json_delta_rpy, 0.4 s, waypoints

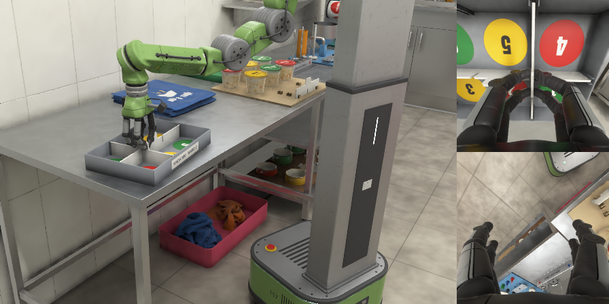R 296 -509 209, 0 0 -100, 40 91 0, 126, tips 18 -74 147, 18 74 147, -18 74 147, -18 -74 147. L 106 702 60, 0 -2 -100, -48 87 -2, 0, tips 18 6 146, 18 -8 147, -18 -7 145, -18 6 145. Base. Camera -1074 1273 610, 73 -55 -40, -59 -81 2

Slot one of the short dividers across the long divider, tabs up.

{"right": {"position": {"x": 0.1, "y": 0.7, "z": 0.4}, "rotation": {"roll": 0.1, "pitch": 0.1, "yaw": 0.0}, "index": {"index_x": 0.0, "index_y": -0.1, "index_z": 0.0}, "middle": {"middle_x": 0.0, "middle_y": -0.1, "middle_z": 0.0}}, "left": {"position": {"x": 0.3, "y": -0.2, "z": 16.8}, "rotation": {"roll": 0.6, "pitch": 0.5, "yaw": 0.0}, "grip": 0.02, "thumb": {"thumb_x": 0.0, "thumb_y": 3.2, "thumb_z": 0.1}, "index": {"index_x": 0.0, "index_y": -2.8, "index_z": 0.0}, "middle": {"middle_x": 0.0, "middle_y": -2.7, "middle_z": 0.0}, "ring": {"ring_x": 0.0, "ring_y": 2.7, "ring_z": 0.0}}}
